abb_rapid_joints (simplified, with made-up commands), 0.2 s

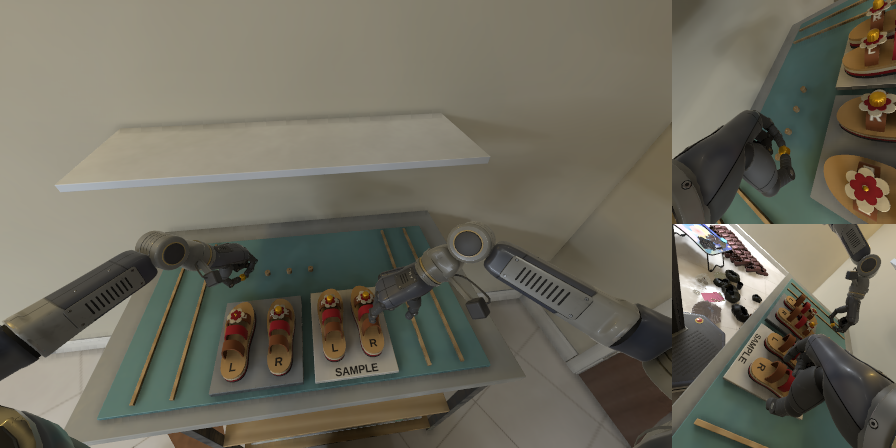R joints 51 71 -90 99 101 -71 -56, 399 -100 139, 0 0 -100, -17 99 0, 43, tips 15 7 125, 15 87 125, 7 43 74, -10 40 66, -22 39 59. L joints 70 70 -97 90 79 -47 -15, 516 274 88, 0 0 -100, -83 56 0, 4, tips 18 -33 106, 18 -59 108, 6 -45 63, -10 -43 56, -22 -42 51. Torso joints 602. Base. Camera 116 5 669, 73 4 -68, 5 -100 0
T_ROB_R: MoveAbsJ [51.1,71.3,-90.2,99.3,101.4,-70.6,-56.5], v10, fine, tool0;
T_ROB_R: g_MoveTo 42.8;
T_ROB_R: Set_thumb [14.8,7.2,124.7];
T_ROB_R: Set_index [14.8,86.5,125.4];
T_ROB_R: Set_middle [6.6,43.5,73.8];
T_ROB_R: Set_ring [-10.0,40.3,66.2];
T_ROB_R: Set_little [-21.7,38.6,59.0];
T_ROB_L: MoveAbsJ [69.9,70.5,-97.3,90.3,79.5,-46.9,-15.5], v10, fine, tool0;
T_ROB_L: g_MoveTo 3.7;
T_ROB_L: Set_thumb [17.6,-33.2,106.0];
T_ROB_L: Set_index [18.2,-59.0,108.2];
T_ROB_L: Set_middle [6.4,-44.7,62.9];
T_ROB_L: Set_ring [-10.4,-43.3,55.5];
T_ROB_L: Set_little [-22.1,-41.6,50.6];
Set_torso [601.9];
Set_base [0.0,0.0,0.0];

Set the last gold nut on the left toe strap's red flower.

T_ROB_R: g_MoveTo 42.7;
T_ROB_R: Set_thumb [14.7,6.6,124.7];
T_ROB_R: Set_middle [6.6,43.5,73.9];
T_ROB_R: Set_ring [-10.0,40.2,66.3];
T_ROB_R: Set_little [-21.4,38.7,59.1];
T_ROB_L: MoveAbsJ [72.2,70.9,-95.6,91.9,87.7,-51.5,-29.2], v150, fine, tool0;
T_ROB_L: g_MoveTo 0.0;
T_ROB_L: Set_thumb [18.2,-36.5,104.1];
T_ROB_L: Set_index [19.2,-53.7,105.8];
T_ROB_L: Set_middle [6.4,-44.8,62.8];
T_ROB_L: Set_ring [-10.2,-42.7,55.6];
T_ROB_L: Set_little [-21.6,-41.6,50.9];
Set_base [0.0,0.1,0.0];
